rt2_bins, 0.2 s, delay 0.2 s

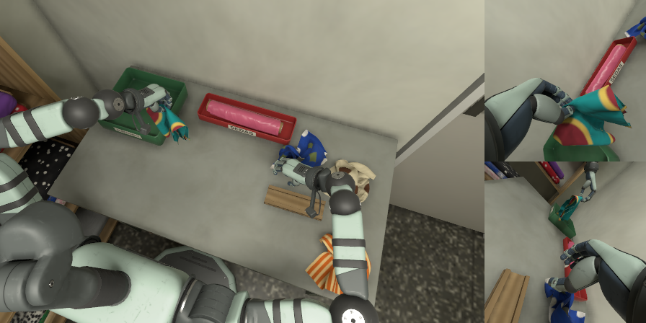R 474 -269 149, 8 24 -97, 33 91 26, 39, tips 12 14 105, 18 66 105, 3 66 106, -11 65 102. L 527 124 252, 18 -4 -98, -95 26 -18, 0, tips 12 -35 102, 17 -48 104, 3 -48 105, -11 -45 103. Base. Camera 141 -262 957, 39 15 -91, 34 -94 -1

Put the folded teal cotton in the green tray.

0 128 128 128 128 128 128 130 128 128 128 128 128 128 128 128 128 128 128 128 120 150 128 128 128 136 255 128 128 128 128 128 128 128 128 128 128 128 128 128 128 128
